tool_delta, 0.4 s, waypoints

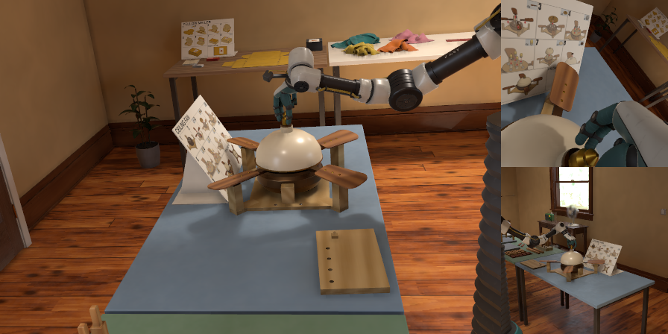R 64 513 1634, 0 100 0, -39 0 92, 32, tips 15 23 124, 24 70 125, 6 70 125, -10 41 65, -21 39 59. Base. Camera 1524, -4 38 92, 100 9 0

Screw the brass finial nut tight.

R499500500500500500499t500500500i500500500m500500499r500499501l500500499 B500500500
